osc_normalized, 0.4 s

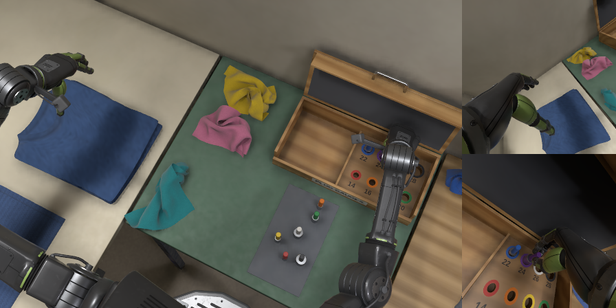R 729 -244 932, 0 2 -100, 100 0 0, 5, tips 15 36 124, 24 56 125, 6 56 125, -10 43 57, -22 41 52. L 421 450 1225, 0 0 -100, -100 -1 0, 96, tips 15 12 123, 21 -106 124, 4 -106 125, -13 -107 122, -28 -104 102. Base. Camera 84 -174 2371, 29 19 -94, 45 -89 -4

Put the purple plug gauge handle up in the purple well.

[0.003, 0.001, -0.049, 0.000, 0.000, 0.000, 1.00, 0.003, 0.010, -0.006, 0.000, 0.000, 0.000, 0.000, 0.006, 0.002, 0.001, -0.008, 0.015, 0.000, -0.007, 0.007, 0.000, 0.000, 0.000, 0.000, 0.000, 0.000, -1.00, 0.000, 0.000, 0.000, 0.000, 0.000, 0.000, 0.000, 0.000, 0.000, 0.000, 0.000, 0.000, 0.000, 0.000, 0.000, 0.000, 0.000, 0.000]
